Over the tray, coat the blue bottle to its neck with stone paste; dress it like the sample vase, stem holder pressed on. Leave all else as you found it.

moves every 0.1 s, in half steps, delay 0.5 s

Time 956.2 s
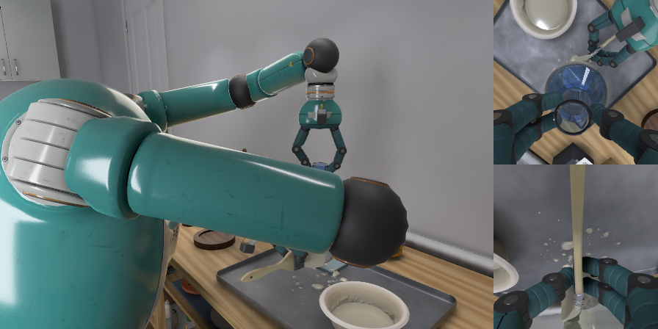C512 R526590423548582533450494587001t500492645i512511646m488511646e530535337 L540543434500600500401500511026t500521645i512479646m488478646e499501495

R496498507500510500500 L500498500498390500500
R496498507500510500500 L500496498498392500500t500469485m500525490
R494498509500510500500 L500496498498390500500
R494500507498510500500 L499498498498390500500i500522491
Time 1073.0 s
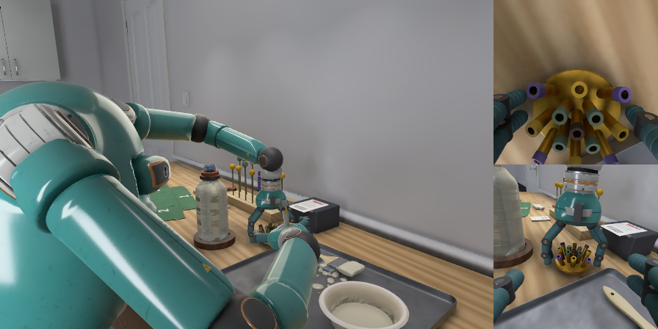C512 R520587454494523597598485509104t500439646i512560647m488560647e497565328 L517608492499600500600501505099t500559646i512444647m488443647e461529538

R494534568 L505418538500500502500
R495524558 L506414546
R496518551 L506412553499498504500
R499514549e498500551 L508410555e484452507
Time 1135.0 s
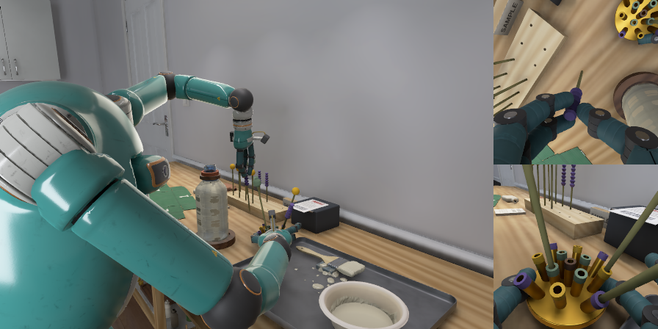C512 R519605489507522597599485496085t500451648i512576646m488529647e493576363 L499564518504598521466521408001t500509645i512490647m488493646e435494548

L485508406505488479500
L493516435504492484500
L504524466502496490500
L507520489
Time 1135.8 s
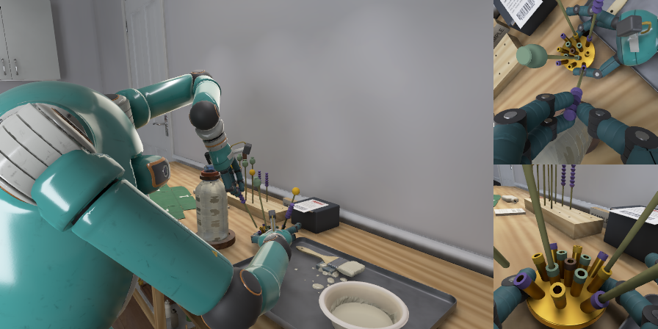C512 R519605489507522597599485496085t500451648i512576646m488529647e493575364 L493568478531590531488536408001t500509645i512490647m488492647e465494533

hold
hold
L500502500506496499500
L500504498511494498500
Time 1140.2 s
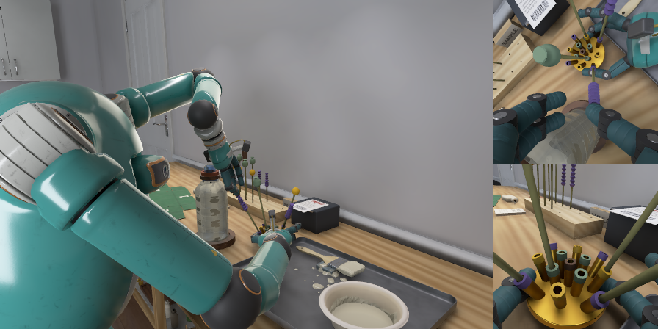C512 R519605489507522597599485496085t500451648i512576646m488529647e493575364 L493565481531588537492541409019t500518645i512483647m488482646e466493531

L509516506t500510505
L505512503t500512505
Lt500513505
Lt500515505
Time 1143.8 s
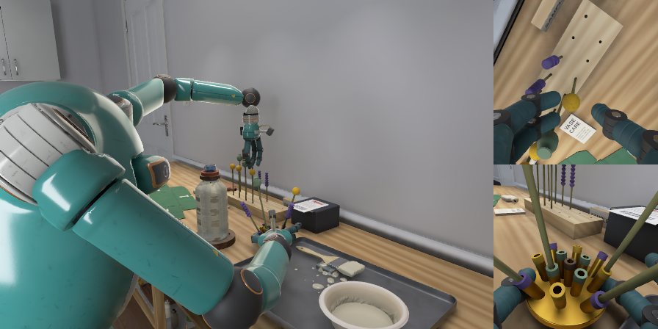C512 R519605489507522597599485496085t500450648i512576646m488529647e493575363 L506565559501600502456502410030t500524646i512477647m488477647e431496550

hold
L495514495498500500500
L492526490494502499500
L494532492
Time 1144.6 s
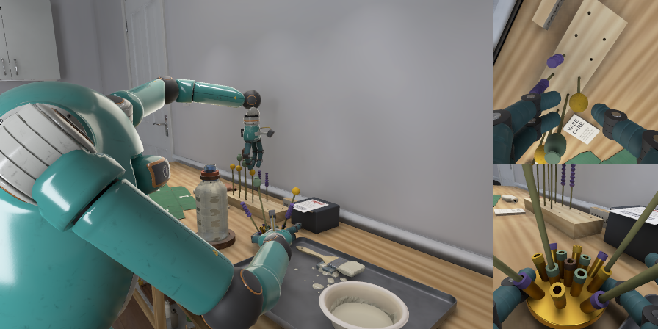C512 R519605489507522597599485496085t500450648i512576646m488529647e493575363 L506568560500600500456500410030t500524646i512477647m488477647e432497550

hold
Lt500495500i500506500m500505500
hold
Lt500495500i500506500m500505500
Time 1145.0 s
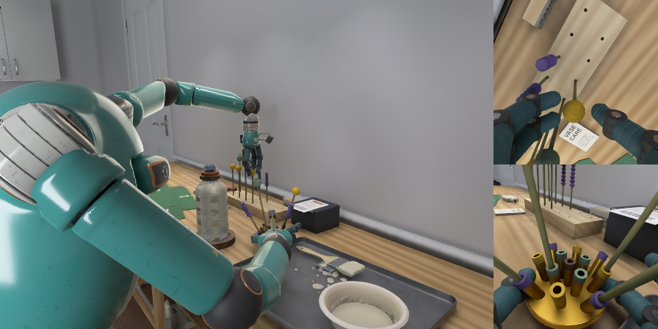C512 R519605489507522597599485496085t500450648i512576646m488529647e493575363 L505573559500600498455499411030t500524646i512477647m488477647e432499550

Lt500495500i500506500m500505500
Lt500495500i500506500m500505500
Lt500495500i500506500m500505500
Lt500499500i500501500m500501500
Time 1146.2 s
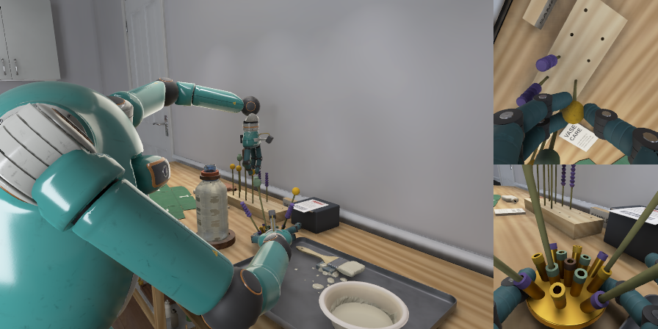C512 R519605489507522597599485496085t500450648i512576646m488529647e493575363 L505572559501600498455499411010t500514645i512488646m488486646e432499550

L497448497
L475442484
L455450465
L453466438499500496500
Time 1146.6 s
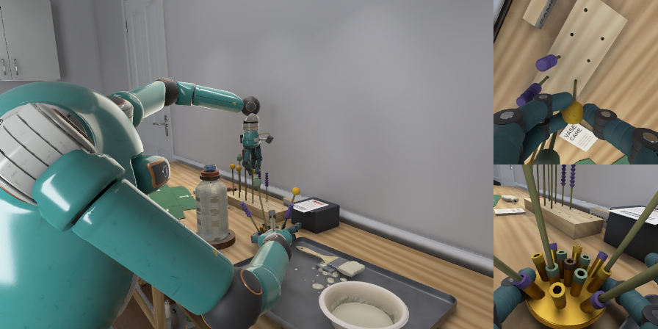C512 R519605489507522597599485496085t500450648i512576646m488529647e493575363 L505573559501600498455499411010t500514644i512489646m488486646e432499550

L465482414496498489500
L480494401495498485500
L492500395495500485500
L498502395495500485500
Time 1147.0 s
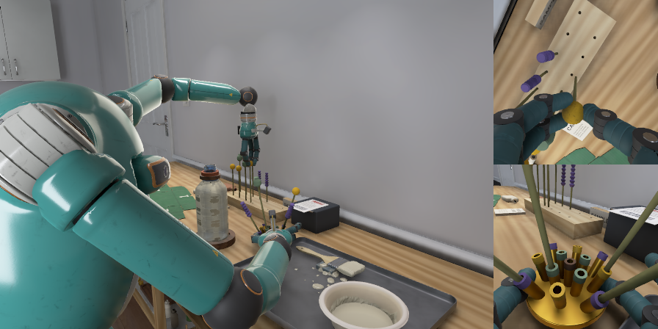C512 R519605489507522597599485496085t500450648i512576646m488529647e493575363 L502563557501600499455499411009t500514644i512489646m488486646e429496550

L498502395495500485500
L497500397494500482500
L497500397494500482500
L498500401496500483500e515494497
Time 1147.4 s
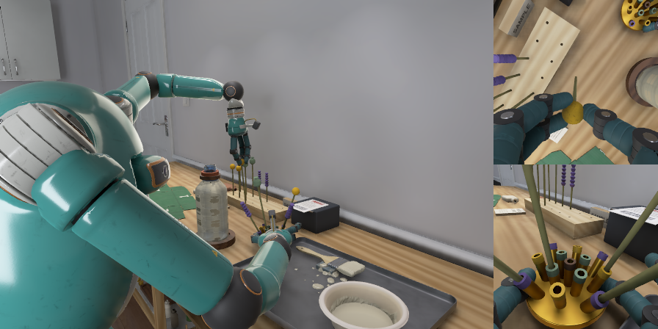C512 R519605489507522597599485496085t500450648i512576646m488529647e493575363 L496559538510599497456502410009t500514644i512489646m488486646e417493551

L499504407495500485500e528492494
L505514433496500491500
L509524463497500495500
L506520485
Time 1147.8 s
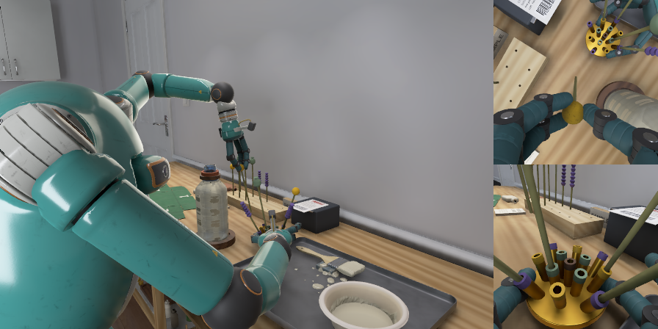C512 R519605489507522597599485496085t500450648i512576646m488529647e493575363 L495559515522597494456505410009t500514644i512489646m488486646e415493551

hold
hold
hold
hold
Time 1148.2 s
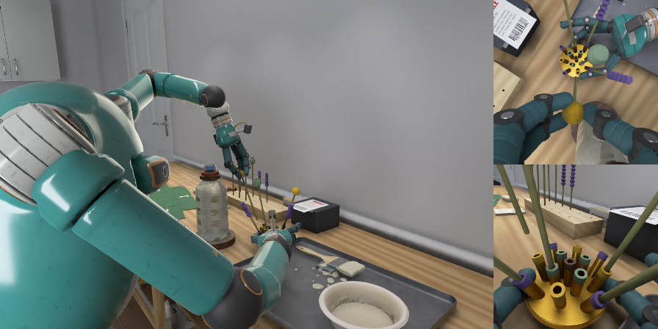C512 R519605489507522597599485496085t500450648i512576646m488529647e493575363 L496561498531595492457507410009t500514644i512489646m488486646e420492550

hold
hold
hold
hold
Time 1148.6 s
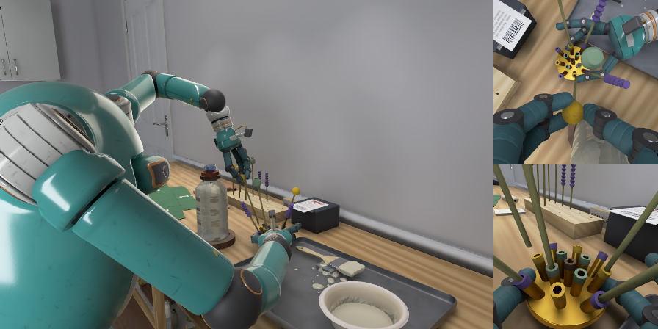C512 R519605489507522597599485496085t500450648i512576646m488529647e493575363 L496562497532594492457507410009t500514644i512489646m488486646e422492550

L505508503
L509514506
hold
hold
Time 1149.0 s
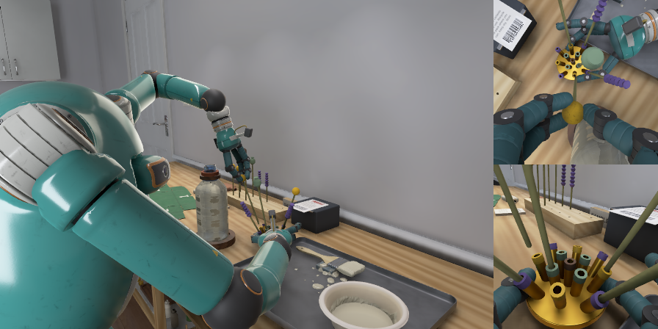C512 R519605489507522597599485496085t500450648i512576646m488529647e493575363 L496562497532594491457507410009t500514644i512489646m488486646e422492550

Li500519491m500522490
hold
hold
L502502500
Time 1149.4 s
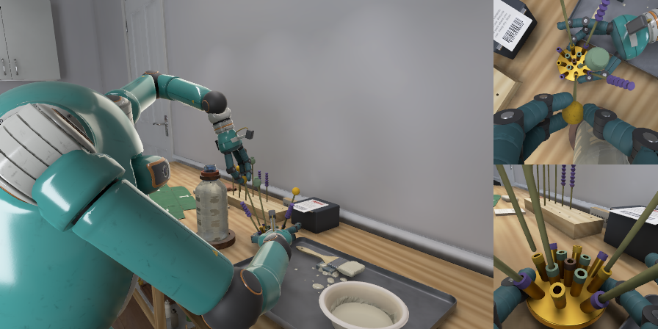C512 R519605489507522597599485496085t500450648i512576646m488529647e493575363 L497564498532594492457507410009t500514644i512489646m488486646e423493550

L502504499
L502508499
L504514499
L509520498
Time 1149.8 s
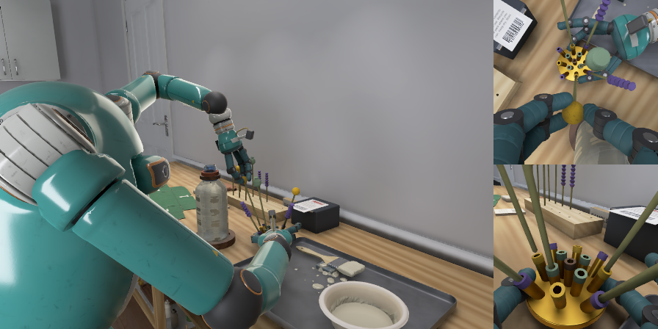C512 R519605489507522597599485496085t500450648i512576646m488529647e493575363 L497564498532594491457507410009t500514644i512489646m488486646e423493550

L509524498
L509528498
L508528500
L506522499
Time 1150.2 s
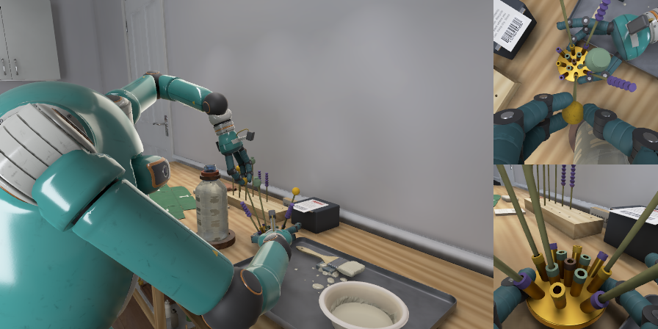C512 R519605489507522597599485496085t500450648i512576646m488529647e493575363 L498565497532594491456507410009t500514644i512489646m488486646e423493550

L506516499
L504512499
hold
hold
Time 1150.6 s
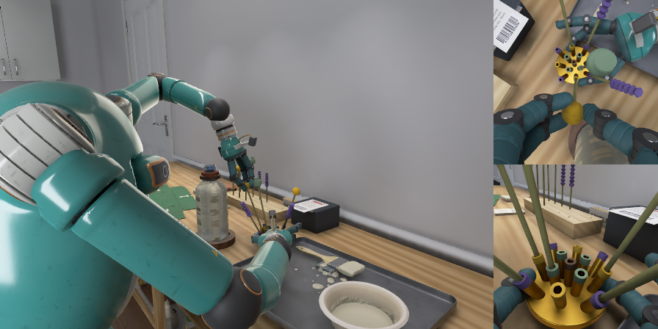C512 R520605489507522597599485496085t500450648i512576646m488529647e493575363 L499569497532594491457507410009t500514644i512489646m488486646e426494550

hold
hold
hold
hold
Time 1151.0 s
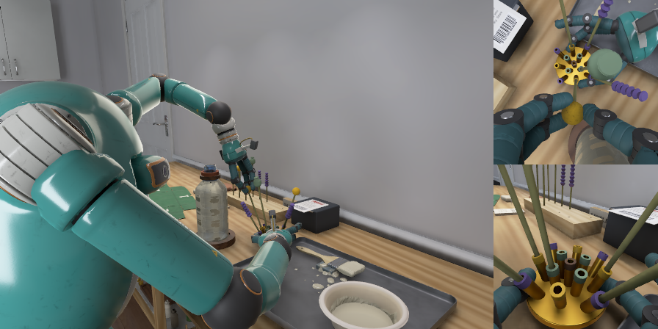C512 R520605489507522597599485496085t500450648i512576646m488529647e493575363 L500571496532594491457507410009t500514644i512489646m488486646e428495550

L502500500t500476488m500523489
hold
L502502500
hold
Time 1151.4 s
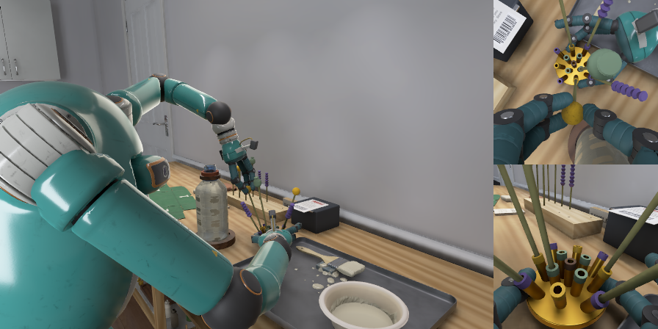C512 R520605489507522597599485496085t500450648i512576646m488529647e493575363 L500571496532594491457507410009t500513644i512489646m488486646e428495550

hold
L500500500
hold
hold
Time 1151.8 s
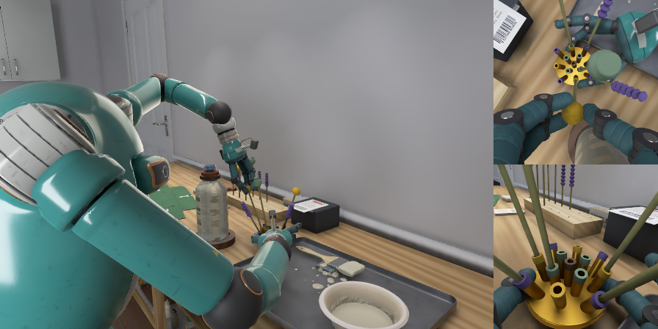C512 R520605489507522597599485496085t500450648i512576646m488529647e493575363 L500571496532594491457507410009t500514644i512489646m488486646e428495550

hold
Lt500485493i500512495m500514494
Lt500497499i500502499m500503499
Lt500501500i500499500m500499500
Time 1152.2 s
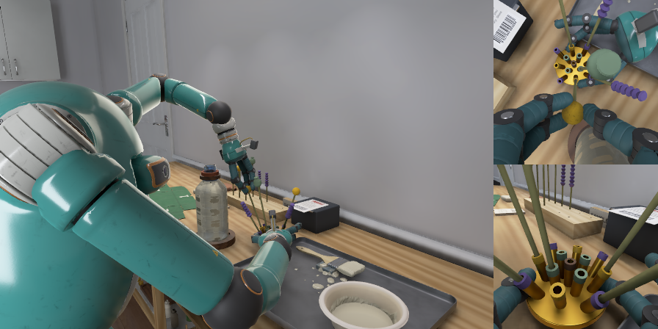C512 R519605489507522597599485496085t500450648i512576646m488529647e494575363 L500571496532594491457507410009t500514644i512489646m488486646e428495550

Lt500502500i500498500m500498500
Lt500503500i500497500m500497500
Lt500506500i500492500m500494500
Lt500508500i500489500m500493500
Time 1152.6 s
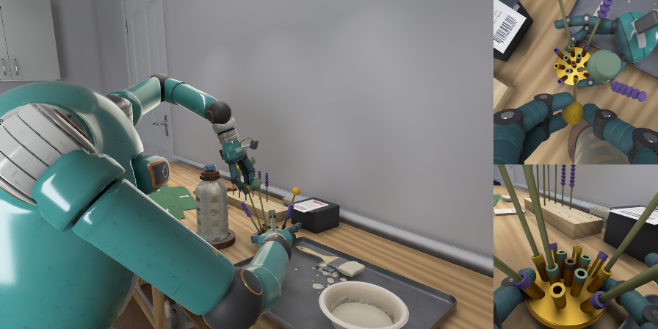C512 R519605489507522597599485496085t500450648i512576646m488529647e493575363 L500571496532594491457507410010t500514644i512489646m488486646e428495550

Lt500505500i500492500m500495500
Li500496500m500498500
hold
L497494503
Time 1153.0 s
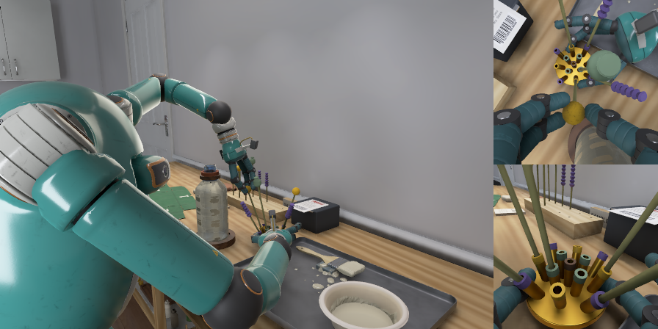C512 R519605489507522597599485496085t500450648i512576646m488529647e493575363 L500571496532594491457507410017t500518645i512486646m488482646e428495550

L490474508500498500500
L484460525500488502500
L482466559497472505500
L485478589494458509500
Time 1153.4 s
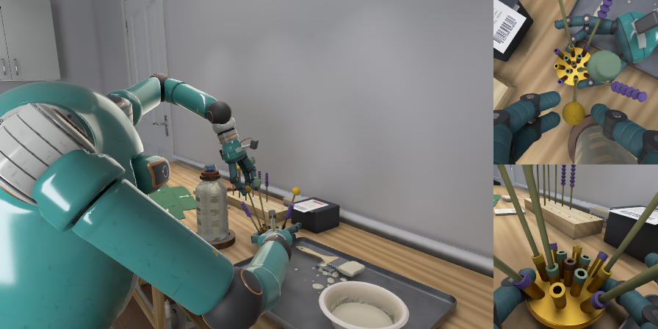C512 R519605489507522597599485496085t500450648i512576646m488529647e493575363 L500571496532594491457507410030t500524645i512477646m488477646e428495550

L488484604493450511500
L490488606493446513500
L490490606493446513500
L490488606495448511500
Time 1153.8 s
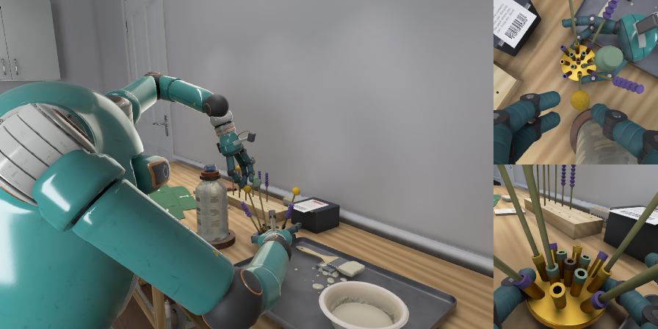C512 R519605489507522597599485496085t500450648i512576646m488529647e493575363 L498565500532595493462506408030t500524645i512477646m488477646e424494551

L490488606495448511500
L492488607493448511500
L491488609493448511500
L491490609495448511500
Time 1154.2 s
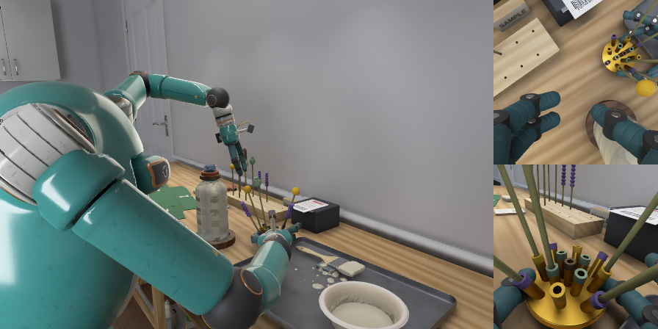C512 R519605489507522597599485496085t500450648i512576646m488529647e493575363 L495562523525597499499499400030t500524645i512477646m488477646e412492551

L490490606495448511500
L492488607495446511500
L492488607495448511500
L492496605495450511500e545504500
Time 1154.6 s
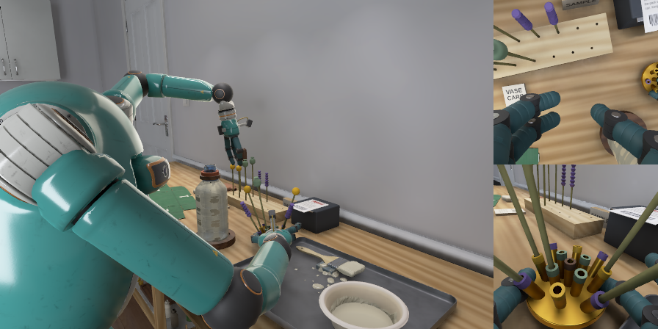C512 R519605489507522597599485496085t500450648i512576646m488529647e493575363 L492559546517599502537495407030t500524645i512477646m488477646e408492551

L492514597495452511500
L494530579496462507500
L496544544499478504500
L498540518501492502500
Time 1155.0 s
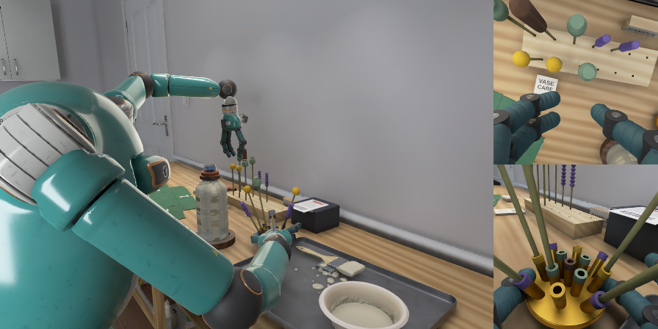C512 R519605489507522597599485496085t500450648i512576646m488529647e493575363 L490557569507600502571496429030t500524645i512477646m488477646e411493551

L499522504
hold
hold
L499518498
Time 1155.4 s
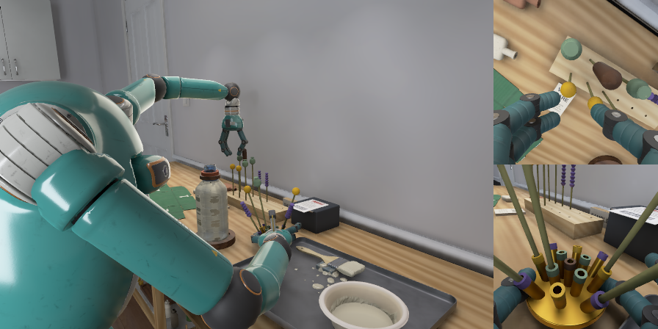C512 R519605489507522597599485496085t500450648i512576646m488529647e493575364 L488561587500600499589500454030t500524645i512477646m488477646e421495551

L495536495498500501500
L495542497
L498534500
L500520500
